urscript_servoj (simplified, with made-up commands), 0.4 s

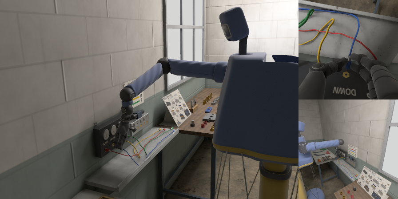R joints 95 15 -109 99 -70 -13 77, 792 44 131, 26 0 -97, -9 100 -3, 6, tips 0 -14 174, 15 15 177, -15 16 177. Torso joints 824. Base. Camera -99 1441 841, 42 -88 -24, -91 -42 -4
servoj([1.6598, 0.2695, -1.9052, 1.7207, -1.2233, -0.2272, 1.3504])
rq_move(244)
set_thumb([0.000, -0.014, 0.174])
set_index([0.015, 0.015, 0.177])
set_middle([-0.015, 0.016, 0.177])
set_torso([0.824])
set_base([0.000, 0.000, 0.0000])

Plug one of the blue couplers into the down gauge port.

servoj([1.6606, 0.2615, -1.9035, 1.6802, -1.2244, -0.2199, 1.3271])
rq_move(255)
set_thumb([0.000, 0.013, 0.159])
set_index([0.015, -0.008, 0.166])
set_middle([-0.015, -0.008, 0.166])
set_base([0.000, 0.000, 0.0001])
